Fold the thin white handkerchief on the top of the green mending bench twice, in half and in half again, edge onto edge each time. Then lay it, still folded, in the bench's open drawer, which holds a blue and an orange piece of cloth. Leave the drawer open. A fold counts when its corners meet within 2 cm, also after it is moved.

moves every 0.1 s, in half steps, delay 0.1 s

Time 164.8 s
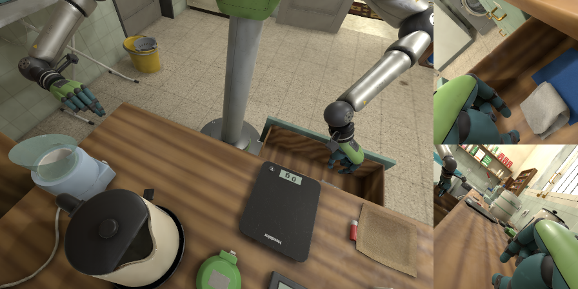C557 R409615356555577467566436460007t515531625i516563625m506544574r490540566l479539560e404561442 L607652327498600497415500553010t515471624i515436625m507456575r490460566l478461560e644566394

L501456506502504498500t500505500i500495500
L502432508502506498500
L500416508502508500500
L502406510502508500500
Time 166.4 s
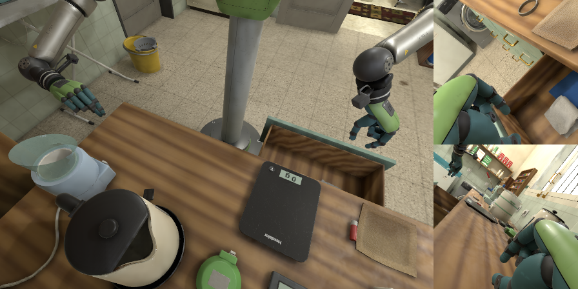C557 R409615356555577467566436460007t515531625i516563625m506544574r490540566l479539560e404561442 L608616331500600500421500561017t515475624i515431625m507456575r490460566l478461560e654551400

hold
hold
hold
hold
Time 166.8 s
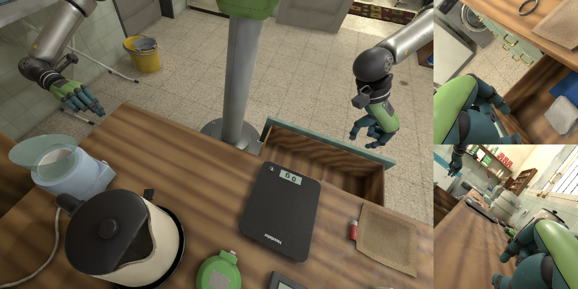C557 R409615356555577467566436460007t515531625i516563625m506544574r490540566l479539560e404561442 L608616331500600500421500561017t515475624i515431625m507456575r490460566l478461560e654551400

done
